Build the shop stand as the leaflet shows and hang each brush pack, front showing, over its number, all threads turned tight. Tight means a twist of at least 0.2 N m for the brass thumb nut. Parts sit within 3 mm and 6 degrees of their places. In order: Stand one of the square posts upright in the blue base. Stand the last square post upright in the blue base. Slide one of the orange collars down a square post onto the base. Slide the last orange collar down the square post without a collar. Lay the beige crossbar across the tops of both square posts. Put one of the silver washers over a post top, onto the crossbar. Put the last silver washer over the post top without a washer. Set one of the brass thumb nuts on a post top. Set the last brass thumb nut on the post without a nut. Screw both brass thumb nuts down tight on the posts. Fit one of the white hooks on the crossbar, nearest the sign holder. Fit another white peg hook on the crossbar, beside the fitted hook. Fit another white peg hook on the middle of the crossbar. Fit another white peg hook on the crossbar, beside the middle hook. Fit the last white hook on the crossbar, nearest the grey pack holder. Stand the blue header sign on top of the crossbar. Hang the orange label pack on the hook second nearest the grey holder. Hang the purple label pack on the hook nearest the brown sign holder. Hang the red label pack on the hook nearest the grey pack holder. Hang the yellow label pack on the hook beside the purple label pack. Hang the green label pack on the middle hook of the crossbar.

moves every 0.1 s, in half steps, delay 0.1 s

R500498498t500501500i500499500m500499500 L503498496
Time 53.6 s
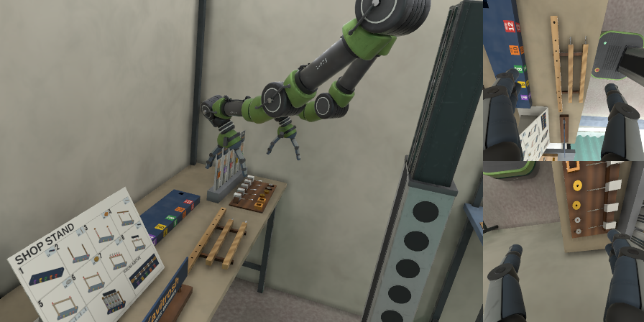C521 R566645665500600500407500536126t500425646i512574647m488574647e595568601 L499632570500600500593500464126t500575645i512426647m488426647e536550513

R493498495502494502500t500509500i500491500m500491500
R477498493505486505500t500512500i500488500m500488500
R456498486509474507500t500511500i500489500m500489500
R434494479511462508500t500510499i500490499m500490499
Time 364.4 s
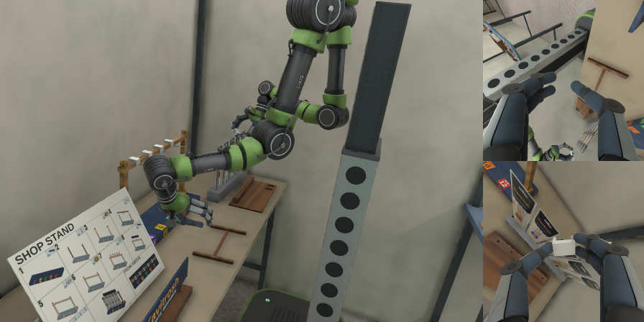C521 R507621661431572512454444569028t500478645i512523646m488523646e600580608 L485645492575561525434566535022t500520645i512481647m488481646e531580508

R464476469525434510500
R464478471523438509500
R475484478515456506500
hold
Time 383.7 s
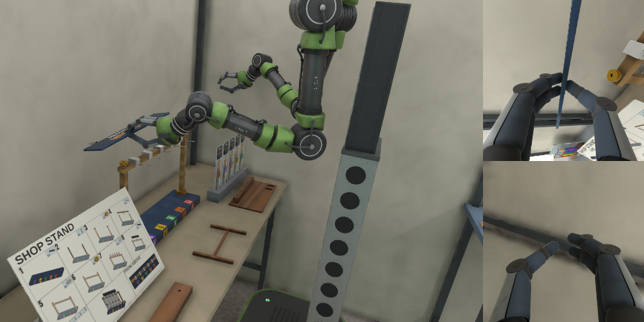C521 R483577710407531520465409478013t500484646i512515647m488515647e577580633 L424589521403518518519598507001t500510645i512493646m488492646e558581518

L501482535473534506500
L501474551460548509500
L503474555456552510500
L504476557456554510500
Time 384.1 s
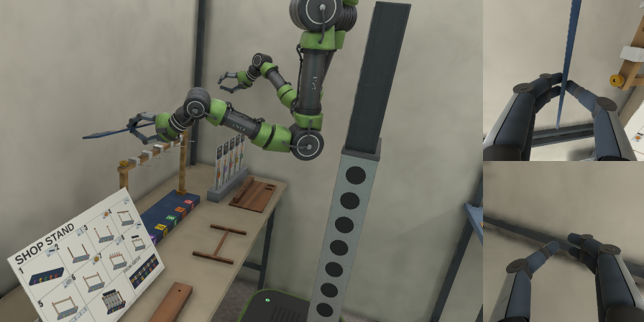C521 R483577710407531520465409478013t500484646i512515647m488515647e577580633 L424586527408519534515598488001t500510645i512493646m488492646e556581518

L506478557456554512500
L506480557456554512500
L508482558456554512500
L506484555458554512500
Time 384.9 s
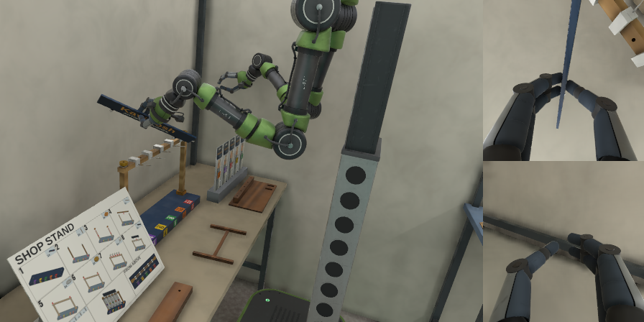C521 R483577710407531520465409478013t500484646i512515647m488515647e577580633 L426581548439536571478578441001t500510645i512493646m488492646e544582517

L506490555460554515500
L507492553462556515500t500487494m500513494
L507494553462556515500
L507496553464558513500
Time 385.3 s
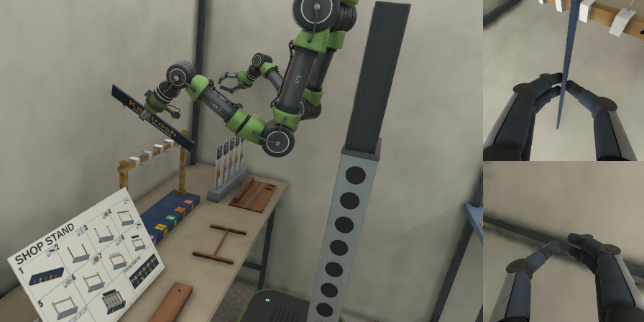C521 R483577710407531520465409478013t500484646i512515647m488515647e577580633 L427580558460550577452560436001t500510645i512493646m488492646e536581518

L507496551464558515500
L507498549464558515500
L508498547466558515500
L508500546466558515500
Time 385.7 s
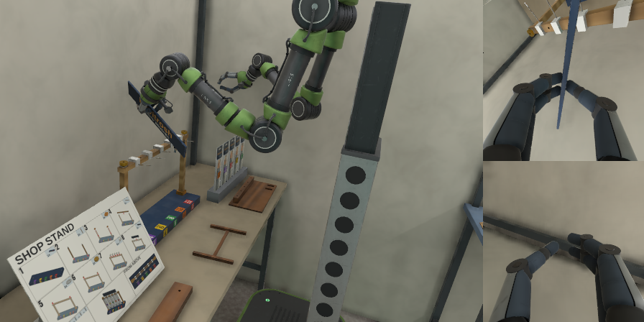C521 R483577710407531520465409478013t500484646i512515647m488515647e577580633 L429580567481564574427541446001t500510645i512493646m488492646e527579520

L508502544466558515500
L510504542466558515500
L511506540468558516500
L511510536468558516500
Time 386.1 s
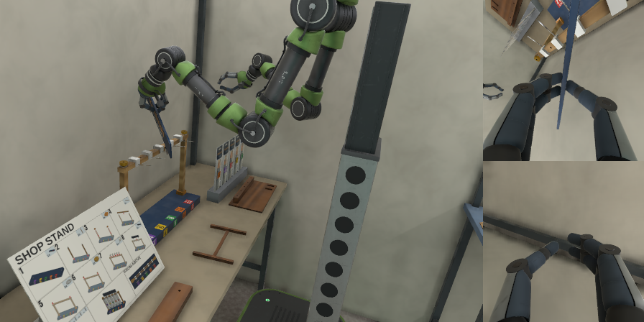C521 R483577710407531520465409478013t500484646i512515647m488515647e577580633 L430581574499578563409525468001t500510645i512493646m488492646e520577524

L514512532468560516500
L514514528465558517500
L515516526467558518500
L513520522468556516500
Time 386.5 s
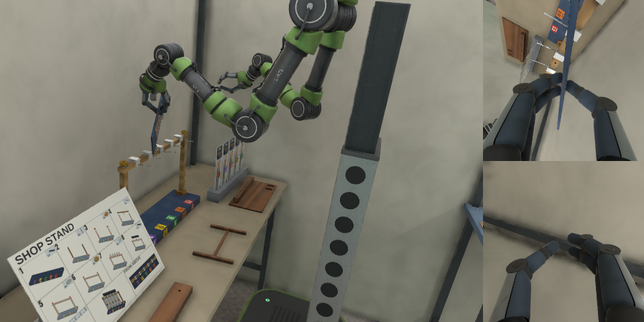C521 R483577710407531520465409478013t500484646i512515647m488515647e577580633 L432584580510589544401512498001t500510645i512493647m488492646e515575528

L514522518470554514500
L512524514474546513500
L511526510478536511500
L508534503485524508500
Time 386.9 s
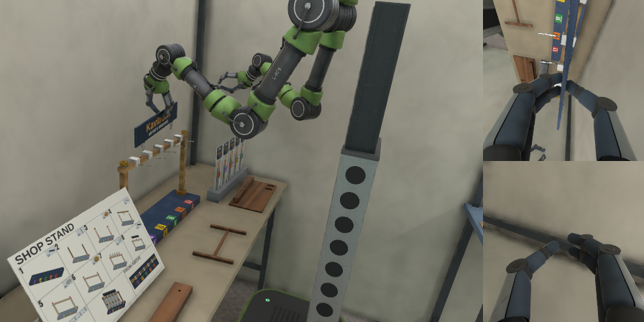C521 R483577710407531520465409478013t500484646i512515647m488515647e577580633 L434588583513596524404506527001t500510645i512492647m488492646e513574532

L508538501491514505500
L504528499
L502514498
hold
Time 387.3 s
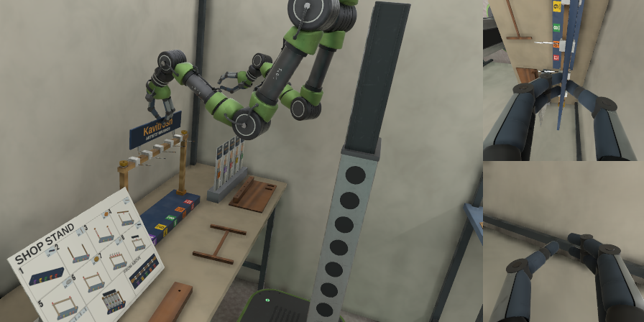C521 R484577710407531520465409478013t500484646i512515647m488515647e577580633 L435594583512598518406505535001t500510645i512492647m488492646e515574532

hold
L502498498
hold
L503498496498500498500
L505498495497498495500
L505498495497496494500
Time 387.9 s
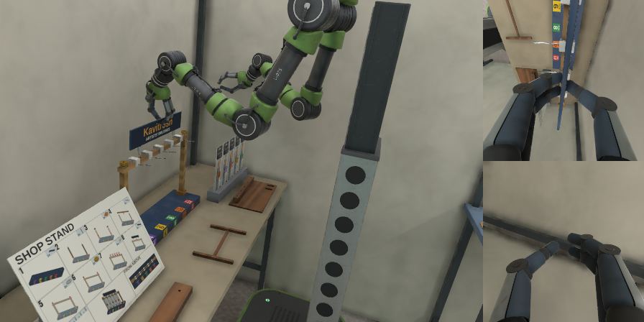C521 R483577710407531520465409478013t500484646i512515647m488515647e577580633 L435594583512598518406506535001t500510645i512492647m488492646e516575532

hold
hold
hold
L501504496498500500500
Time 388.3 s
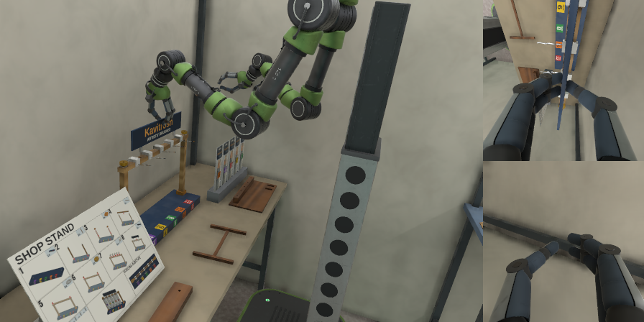C521 R483577710407531520465409478013t500484646i512515647m488515647e577580633 L435594582515597517406509533001t500510645i512492647m488492646e515574533

L499512496
L499514496
L500510498
L504504501
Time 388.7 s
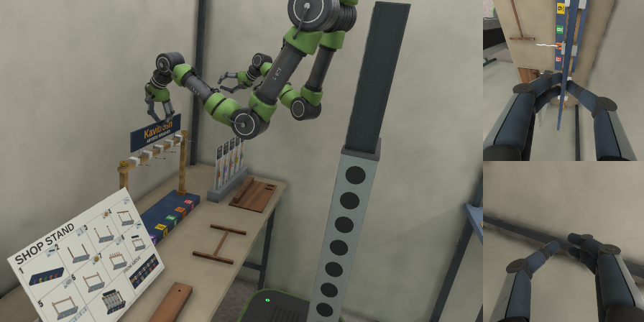C521 R484577710407531520465409478013t500484646i512515647m488515647e577580633 L435596582515598516406509533001t500510645i512492647m488492646e515574533

L506502503
L504504503
L500506498
L501512496
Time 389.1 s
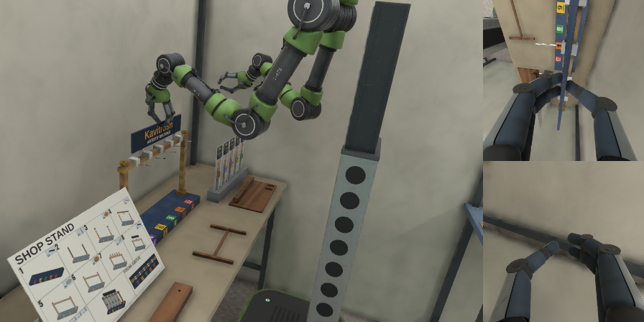C521 R484577710407531520465409478013t500484646i512515647m488515647e577580633 L435597583515598516406509533000t500510645i512492647m488492646e515574533

L501518496
L503516496
hold
hold
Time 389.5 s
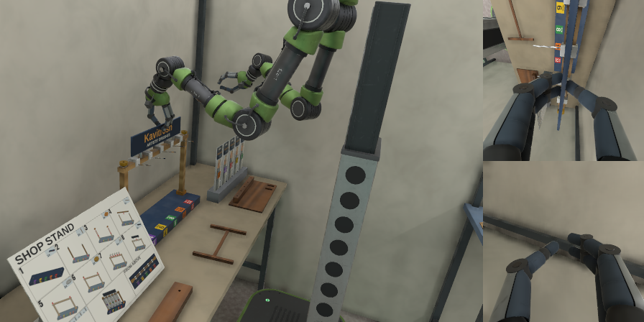C521 R483577710407531520465409478013t500484646i512515647m488515647e577580633 L435600582515598516406509533000t500510645i512492647m488492646e516575532

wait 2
Lt500493497i500507497m500506497
Lt500501500i500501500m500501500
Lt500502500i500498500m500499500
Lt500503500i500497500m500497500
Lt500503500i500496500m500496500
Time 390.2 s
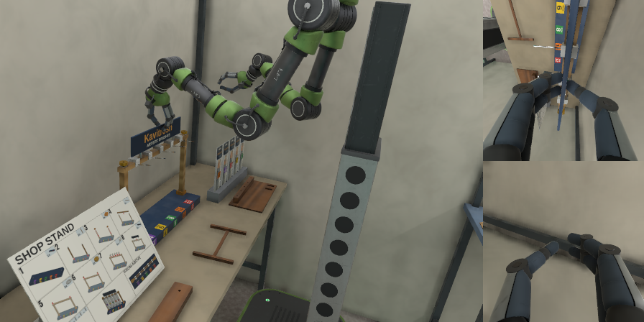C521 R484577710407531520465409478013t500484646i512515647m488515647e577580633 L435600582515598516406509533004t500512645i512491647m488491646e516575532

L502496498t500508500i500491500m500491500
L502478498t500506500i500491500
L504458501t500501500i500497500m500498500
L513448508502500502500
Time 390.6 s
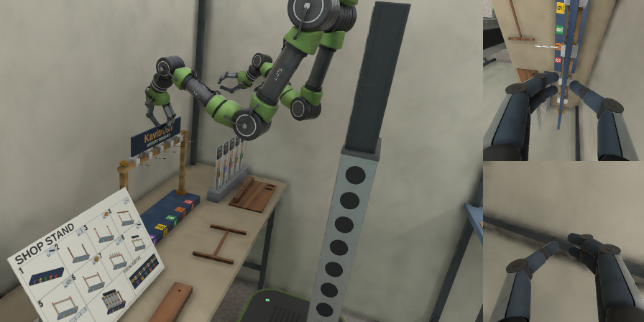C521 R483577710407531520465409478013t500484646i512515647m488515647e577580633 L435598582515598516406509533018t500519645i512483647m488483646e516575532

L526448520501500506500m500502500
L549458539501500510500
L573470557500502512500
L595492574500502514500
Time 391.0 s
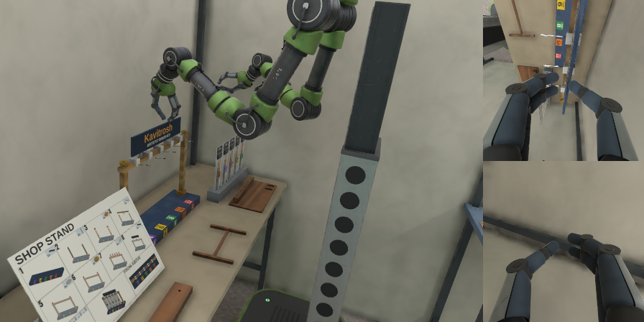C521 R483577710407531520465409478013t500484646i512515647m488515647e577580633 L440590587511598516406505533015t500516645i512485647m488485646e516575534

L607512585498502514500
L608536592496500512500
L602552595495502509500
L593564598493502507500
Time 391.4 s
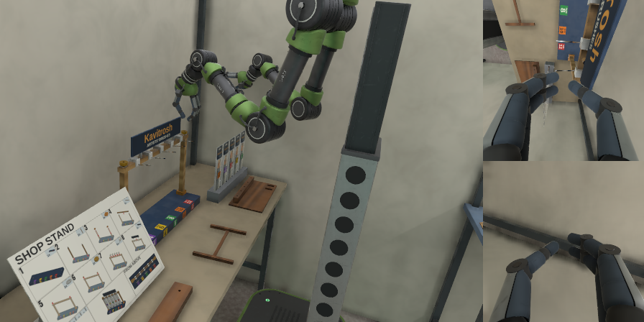C521 R484577710407531520465409478013t500484646i512515647m488515647e577580633 L457593602504599514406498533014t500516645i512485647m488485646e527577535

L589570599491504505500
R500498498 L587572603490504503500
L585572603490504501500
L583568602488502500500
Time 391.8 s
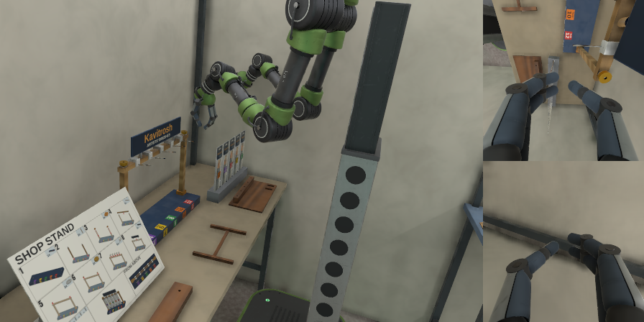C521 R483577710407531520465409478013t500484646i512515647m488515647e577580633 L472605619501600508407498535014t500516645i512485647m488485646e533578538

L582566596488502498500
L573560585490502499500
L559554567492502499500
L541550542494502499500
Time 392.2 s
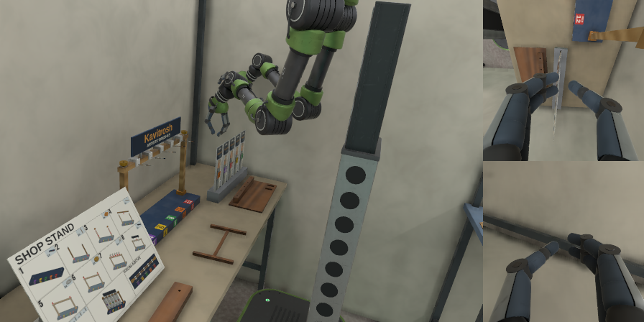C521 R484577711407531520465409478013t500484646i512515647m488515647e577580633 L486617635502600501407501537014t500516645i512485647m488485646e534575548

L523546521
L511534508
hold
hold
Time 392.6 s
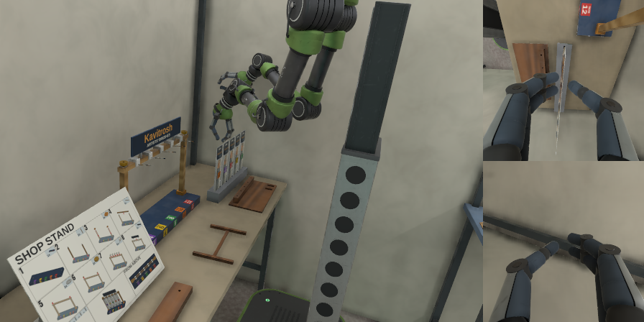C521 R484577710407531520465409478013t500484646i512515647m488515647e577580633 L490624640502600499407502537014t500516645i512485647m488485646e535573553

hold
hold
L500512498
L501528496
L501538496
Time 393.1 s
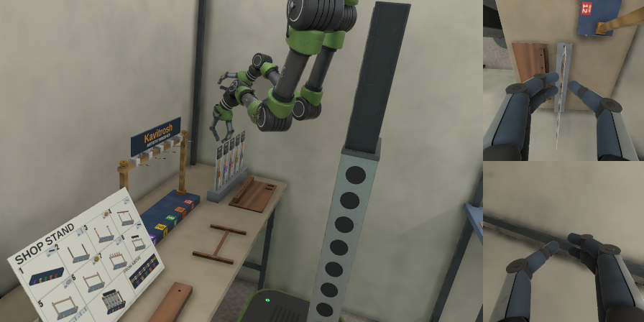C521 R484577710407531520465409478013t500484646i512515647m488515647e577580633 L490626640502600499407502537014t500516645i512485647m488485646e535573553

L501538496
L501526496
L501514496
hold
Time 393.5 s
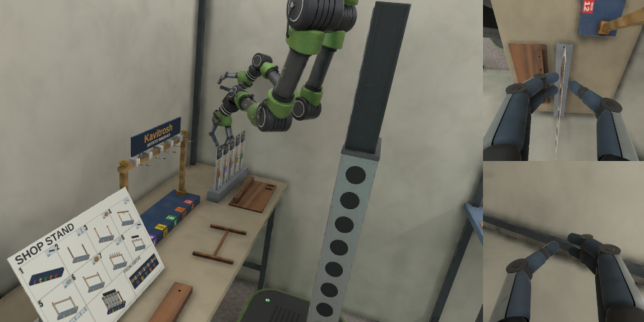C521 R484577710407531520465409478013t500484646i512515647m488515647e577580633 L490631640502600499407502537014t500516645i512485647m488485646e535574553

Lt500497501i500505500m500504501
Lt500496501
Lt500496500i500506500m500505500
Lt500494500i500506500m500506500
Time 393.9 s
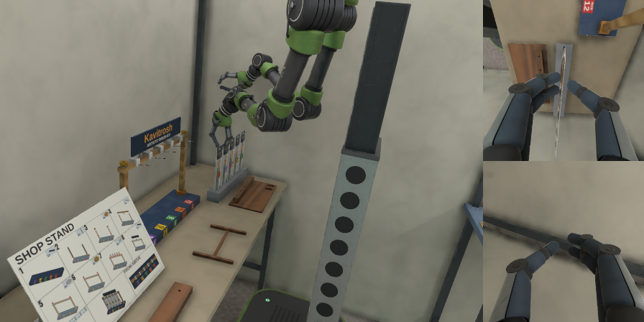C521 R484577710407531520465409478013t500484646i512515647m488515647e577580633 L490632640502600499407502537009t500513646i512488647m488488647e535574552

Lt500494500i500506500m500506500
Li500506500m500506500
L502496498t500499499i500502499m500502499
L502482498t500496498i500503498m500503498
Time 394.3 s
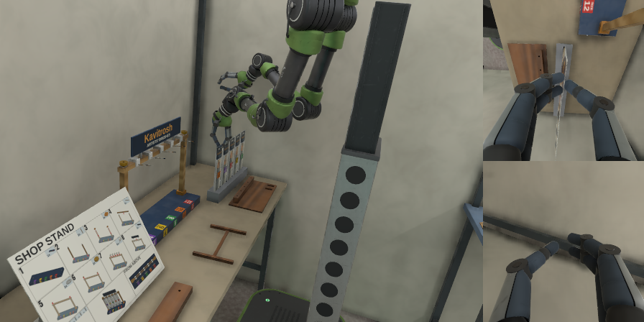C521 R484577710407531520465409478013t500484646i512515647m488515647e577580633 L490632640502600499407502537000t500509646i512493648m488493648e535574552

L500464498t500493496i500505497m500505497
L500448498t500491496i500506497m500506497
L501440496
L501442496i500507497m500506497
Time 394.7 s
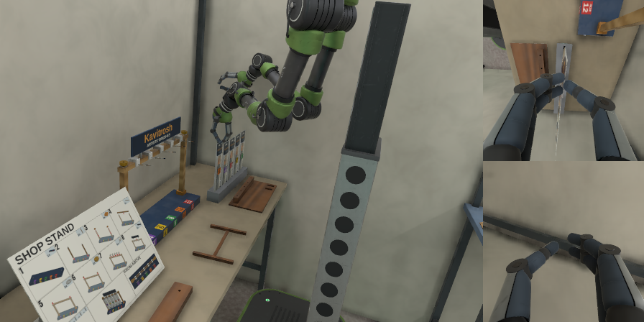C521 R484577710407531520465409478013t500484646i512515647m488515647e577580633 L490626640502600499407502537000t500508645i512493647m488493647e535574553

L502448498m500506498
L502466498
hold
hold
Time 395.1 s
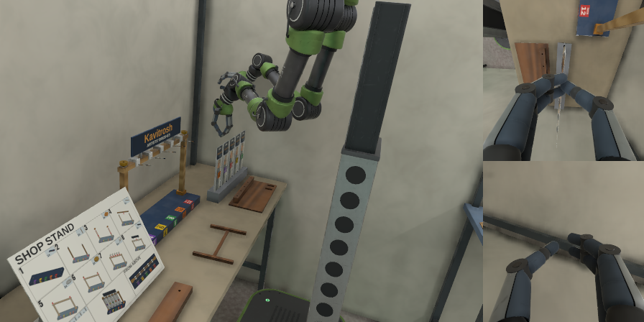C521 R484577710407531520465409478013t500484646i512515647m488515647e577580633 L490618640502600499407502537000t500504644i512496645m488496646e535573553

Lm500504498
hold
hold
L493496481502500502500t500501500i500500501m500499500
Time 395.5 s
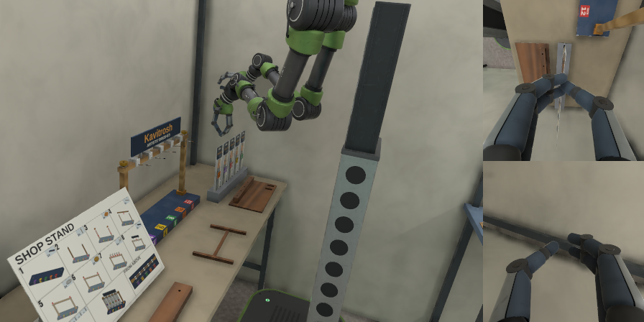C521 R484577710407531520465409478013t500484646i512515647m488515647e577580633 L490618640502600499407502537000t500504644i512496645m488497645e535573553

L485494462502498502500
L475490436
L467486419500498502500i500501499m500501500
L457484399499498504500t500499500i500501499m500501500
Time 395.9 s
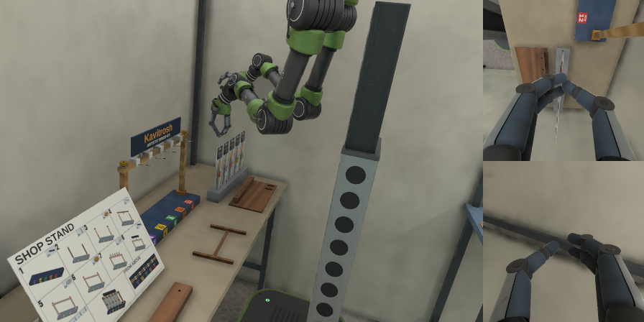C521 R484577711407531520465409478013t500484646i512515647m488515647e577580633 L487617633501600500407501537000t500506644i512496646m488495646e535575549

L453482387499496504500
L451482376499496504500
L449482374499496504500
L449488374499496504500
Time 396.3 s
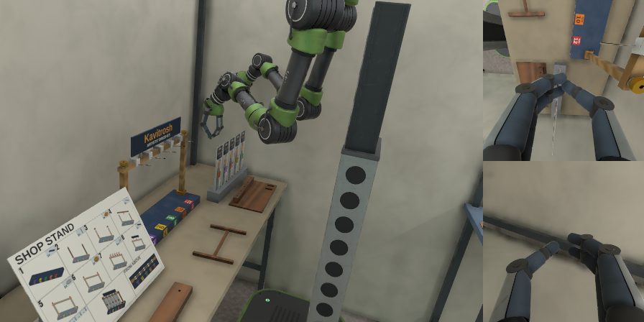C521 R484577710407531520465409478013t500484646i512515647m488515647e577580633 L478614615499600500406499535000t500506644i512496646m488496646e537579537

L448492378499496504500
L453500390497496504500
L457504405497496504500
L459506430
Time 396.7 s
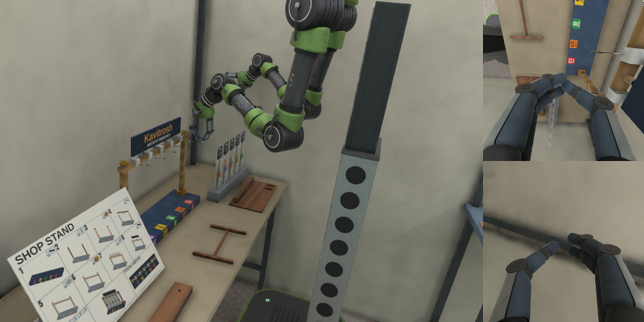C521 R484576710407531520465409478013t500484646i512515647m488515647e577580634 L470613595497600499406497533000t500506644i512496646m488496646e541581526

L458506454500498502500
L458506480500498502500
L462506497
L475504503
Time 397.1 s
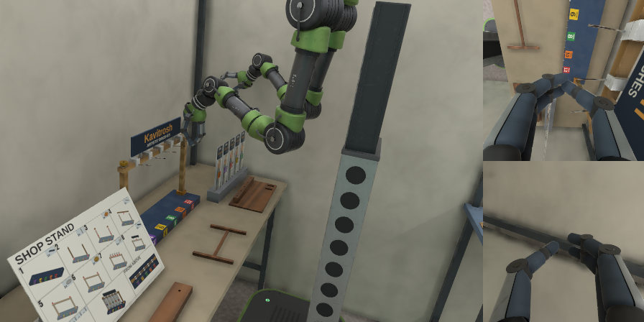C521 R484576710407531520465409478013t500484646i512515647m488515647e577580634 L462614587496600499405497531000t500506644i512496646m488496646e541581523

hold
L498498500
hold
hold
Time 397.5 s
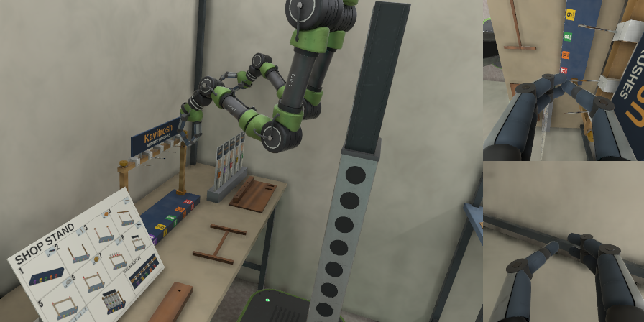C521 R483577710407531520465409478013t500484646i512515647m488515647e577580634 L460615588496600499405496531000t500506644i512496646m488496646e539581525

hold
L510496514500500498500t500501500i500499500m500499500
L520490531t500504501i500495501m500495501
L531478555501502496500t500509502i500491501m500491501
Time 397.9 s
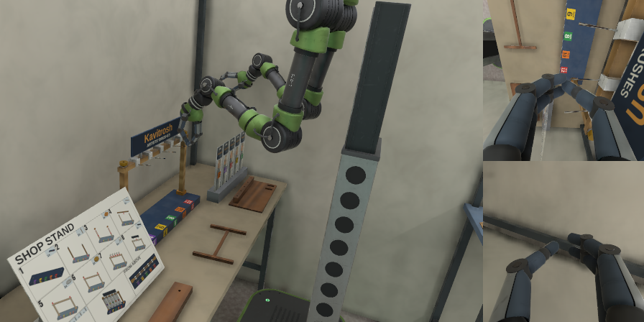C521 R484577710407531520465409478013t500484646i512515647m488515647e577580634 L460615589496600499405497531000t500506644i512495646m488495646e539581525

L537466572503504496500t500509501i500490500m500490500
L543466587i500493500m500493500
L546474593503504496500
L551494602
